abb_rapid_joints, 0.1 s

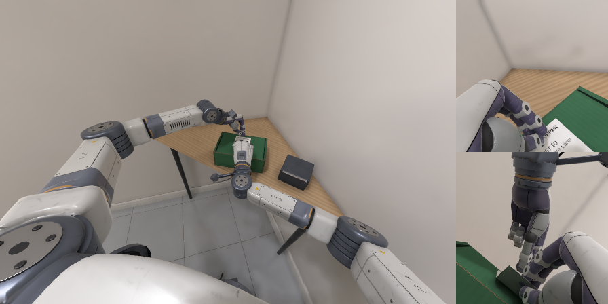R joints 52 2 -86 83 -43 -64 89, 616 167 117, 81 18 -55, 51 24 83, 0, tips 15 40 124, 23 52 125, 8 49 125, -10 43 56, -22 42 50. L joints 72 48 -77 84 75 -38 30, 688 188 135, 9 -38 -92, -96 20 -17, 0, tips 15 -42 124, 24 -50 125, 7 -50 125, -10 -41 61, -21 -40 55. Torso joints 678. Base. Head 22 45. Camera 126 30 592, 65 26 -71, 37 -93 0
T_ROB_R: MoveAbsJ [52.0,2.3,-86.5,82.8,-43.2,-63.8,89.3], vmax, fine, tool0;
T_ROB_R: g_MoveTo 0.0;
T_ROB_R: Set_thumb [15.1,40.5,123.5];
T_ROB_R: Set_index [23.3,52.4,125.1];
T_ROB_R: Set_middle [7.6,49.0,124.6];
T_ROB_R: Set_ring [-10.2,43.4,55.8];
T_ROB_R: Set_little [-22.1,42.1,50.5];
T_ROB_L: MoveAbsJ [71.7,47.8,-76.8,84.2,75.1,-37.6,30.3], vmax, fine, tool0;
T_ROB_L: g_MoveTo 0.0;
T_ROB_L: Set_thumb [15.2,-41.6,124.4];
T_ROB_L: Set_index [24.1,-50.2,125.4];
T_ROB_L: Set_middle [6.8,-50.3,124.9];
T_ROB_L: Set_ring [-10.0,-40.7,60.9];
T_ROB_L: Set_little [-21.4,-40.2,55.4];
Set_torso [677.7];
Set_base [0.0,0.0,0.0];
Set_head [22.0,45.1];

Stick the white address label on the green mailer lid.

T_ROB_R: MoveAbsJ [51.9,2.3,-86.2,82.9,-42.3,-63.7,88.9], vmax, fine, tool0;
T_ROB_R: Set_thumb [14.2,57.6,116.3];
T_ROB_R: Set_index [22.2,44.4,122.1];
T_ROB_R: Set_middle [4.3,36.9,117.2];
T_ROB_R: Set_ring [-10.3,43.6,55.7];
T_ROB_R: Set_little [-21.4,41.3,51.1];
T_ROB_L: MoveAbsJ [71.5,47.7,-76.9,84.4,74.5,-37.4,31.0], vmax, fine, tool0;
T_ROB_L: Set_thumb [15.2,-44.8,123.4];
T_ROB_L: Set_index [22.7,-47.9,124.5];
T_ROB_L: Set_middle [6.4,-48.9,124.2];
T_ROB_L: Set_ring [-10.2,-40.7,61.3];
T_ROB_L: Set_little [-20.5,-40.0,55.0];
Set_base [0.1,0.0,0.0];
